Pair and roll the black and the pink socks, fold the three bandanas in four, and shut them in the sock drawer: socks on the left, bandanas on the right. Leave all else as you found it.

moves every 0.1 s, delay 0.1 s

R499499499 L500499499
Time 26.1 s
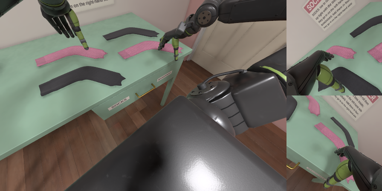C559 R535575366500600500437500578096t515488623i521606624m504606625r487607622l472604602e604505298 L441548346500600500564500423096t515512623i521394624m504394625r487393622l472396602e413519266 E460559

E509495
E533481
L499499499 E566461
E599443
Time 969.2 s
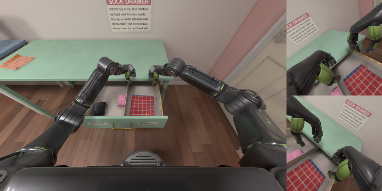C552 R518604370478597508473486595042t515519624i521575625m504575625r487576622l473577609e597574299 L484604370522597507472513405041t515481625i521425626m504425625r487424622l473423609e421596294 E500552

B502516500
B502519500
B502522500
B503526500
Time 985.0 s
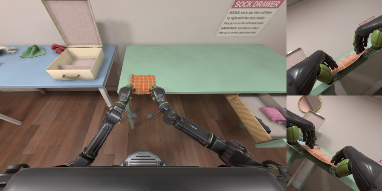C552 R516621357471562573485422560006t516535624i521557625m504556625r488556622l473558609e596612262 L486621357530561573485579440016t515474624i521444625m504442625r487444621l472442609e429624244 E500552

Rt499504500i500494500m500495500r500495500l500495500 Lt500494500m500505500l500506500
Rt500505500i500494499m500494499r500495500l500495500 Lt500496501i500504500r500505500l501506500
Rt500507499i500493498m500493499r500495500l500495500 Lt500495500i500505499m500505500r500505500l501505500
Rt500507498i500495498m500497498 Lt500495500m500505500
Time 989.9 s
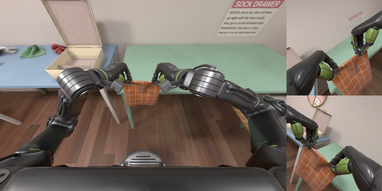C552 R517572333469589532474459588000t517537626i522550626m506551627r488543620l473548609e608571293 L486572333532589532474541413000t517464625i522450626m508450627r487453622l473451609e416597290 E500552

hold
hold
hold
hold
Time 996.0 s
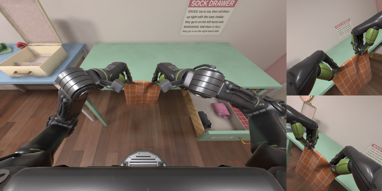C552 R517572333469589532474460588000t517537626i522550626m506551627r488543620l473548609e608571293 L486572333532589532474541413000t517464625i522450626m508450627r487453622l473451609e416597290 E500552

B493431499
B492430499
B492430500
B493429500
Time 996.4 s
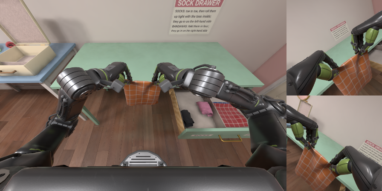C552 R517572333469589532474460588000t517537626i522550626m506551627r488543620l473548609e608571292 L486572333532589532474541413000t517464625i522450626m508450627r487453622l473451609e416597290 E500552

B493429500
B492429500
B492430500
B492430500
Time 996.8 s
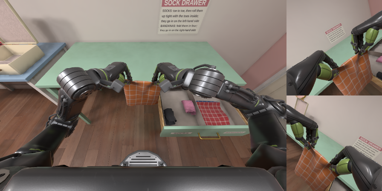C552 R517572333469589532474460588000t517537626i522550626m506551627r488543620l473548609e612571292 L486572333532589532474541413000t517464625i522450626m508450627r487453622l473451609e419597290 E500552

B493431500
B493432500
B493433499
B493434500
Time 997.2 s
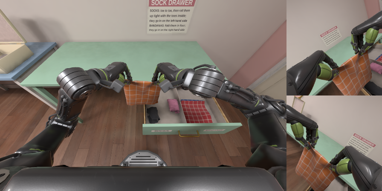C552 R517572333468589532474459588000t517537626i522550626m506551627r488543620l473548609e608571293 L486572333532589533474541413000t517464625i522450626m508450627r487453622l473451609e415597290 E500552

B493435500
B493437500
B493439499
B494441500
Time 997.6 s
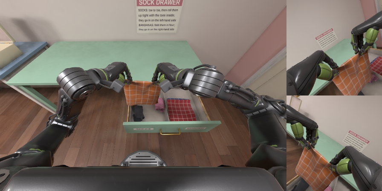C552 R517572333468589532474459588000t517537626i522550626m506551627r488543620l473548609e608571293 L486572333532589532474541413000t517464625i522450626m508450627r487453622l473451609e415597290 E500552

L498499499 B494443500
B494445500
B494448500
B495451500
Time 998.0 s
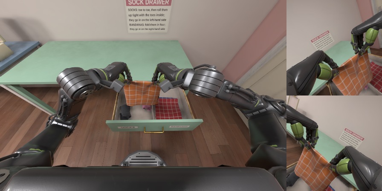C552 R517572333468589532474460588000t517537626i522550626m506551627r488543620l473548609e608571293 L486572333532589532474541413000t517464625i522450626m508450627r487453622l473451609e415597290 E500552

B495453500
B495456500
B496459500
B496462500
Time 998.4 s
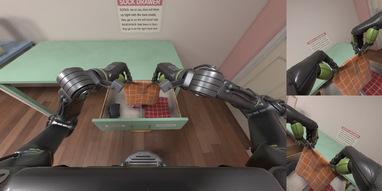C552 R516572333468589532474459588000t517537626i522550626m506551627r488543620l473548609e608571293 L486572333531589532474541413000t517464625i522450626m508450627r487453622l473451609e415597290 E500552

B496466500
B497469500
B497472500
B497476500
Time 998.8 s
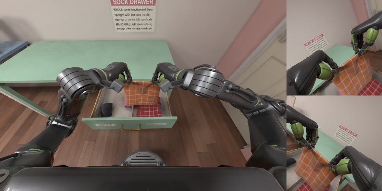C552 R516572333468589532474459588000t517537626i522550626m506551627r488543620l473548609e609571293 L486572333531589532474541413000t517464625i522450626m508450627r487453622l473451609e417597290 E500552

B498479499
B498483499
B498487500
B499490501
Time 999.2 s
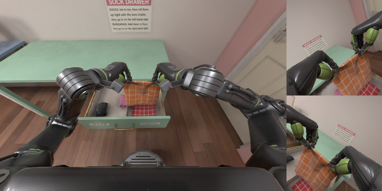C552 R516572333468589532474459588000t517537626i522550626m506551627r488543620l473548609e607571293 L486572333531589532474541413000t517464625i522450626m508450627r487453622l473451609e415597290 E500552

B500494500
hold
hold
hold
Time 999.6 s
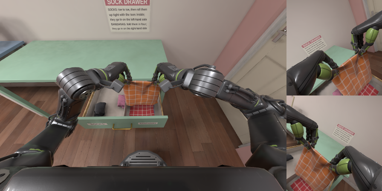C552 R516572333468589532474459588000t517537626i522550626m506551627r488543620l473548609e607571293 L486572333531589532474541413000t517464625i522450626m508450627r487453622l473451609e415597290 E500552

hold
hold
hold
R500499499
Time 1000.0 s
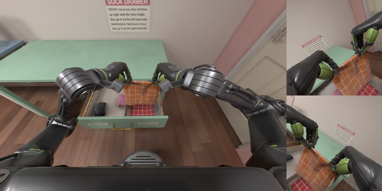C552 R517572333469589532474459588000t517537626i522550626m506551627r488543620l473548609e608571293 L486572333532589532474541413000t517464625i522450626m508450627r487453622l473451609e416597290 E500552

hold
hold
hold
hold
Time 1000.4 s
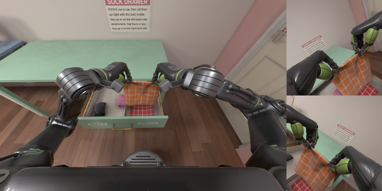C552 R517572333469589532474460588000t517537626i522550626m506551627r488543620l473548609e608571293 L486572333532589532474541413000t517464625i522450626m508450627r487453622l473451609e416597290 E500552

hold
hold
hold
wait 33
R500503498 L500503498
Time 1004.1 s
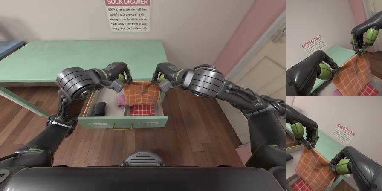C552 R517572333469589532474460588000t517537626i522550626m506551627r488543620l473548609e608571293 L486572333532589532474541413000t517464625i522450626m508450627r487453622l473451609e416597290 E500552

R500507498499500500500 L500507498499500500500
R500513497 L500514497498500501500
R500518496498499499500 L499519496498500501500
R499521495 L499521495498500501500
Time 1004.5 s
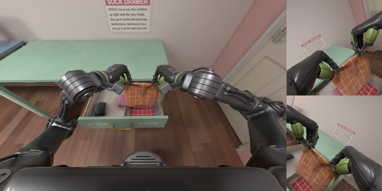C552 R517575332469590531474460588000t517537626i522550626m506552627r488543620l473548609e608573291 L486576332531590531474540412000t517463625i522450626m508450627r487453622l473451609e415599288 E500552

R499521496498499499500 L500521495498500501500
R500521496498499499500 L500521496498500501500
R500521497498500499500 L500521497497500500500
R500521497497500499500 L500521497497500500500
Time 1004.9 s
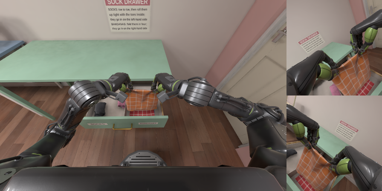C552 R516584331469591528472463589000t517537626i522550626m506552627r488543620l473548609e610578288 L486584331530591529473537411000t517463625i522450626m508449627r487453622l473451609e413604281 E500552

R500521497497499499500 L500521497497500501500
R500521497497499499500 L500521498497500501500
R499521498497500499500 L500521498497500501500
R499521498497500499500e501505495 L499521498497501501500
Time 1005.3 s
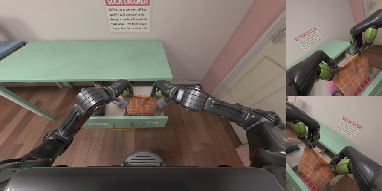C552 R516595330471593523471468590000t517537626i522550626m506552627r488543620l473548609e610582284 L486595330529593524473532409000t517463625i522450626m508449627r487453622l473451609e411607274 E500552

R500521498497499499500 L499521499497501501500
R500521499497499499500 L500521499497500501500
R500521499497500499500 L500521499497500501500
R500520500497500499500 L500521500497501501500
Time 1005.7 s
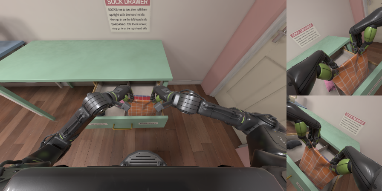C552 R516604330472594519470472591000t517537626i522550626m506552627r488543620l473548609e611585282 L486604329528594520472528408000t517463625i522450626m508449627r487453622l473451609e409610269 E500552

R500521501497499499500 L500520502497501501500
R499520505496499499500 L500520505496500501500
R500519509495500498500 L499519509495500502500
R499517512495500498500 L500517512495500502500
